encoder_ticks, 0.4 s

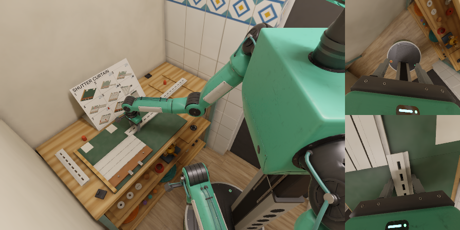R joints 26 8 9 54 3 -81 117, 614 -389 22, -1 0 -100, 78 -63 -1, 49. L joints 18 29 -67 123 28 -102 73, 303 81 167, 0 0 -100, 0 -100 0, 74. Torso joints 945. Base. Camera 377 347 980, 0 -66 -75, -100 0 0
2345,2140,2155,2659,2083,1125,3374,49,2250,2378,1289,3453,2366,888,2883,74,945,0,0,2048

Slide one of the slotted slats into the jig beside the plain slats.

2375,2122,2145,2616,2067,1143,3393,39,2251,2378,1289,3452,2366,888,2883,74,945,0,0,2048
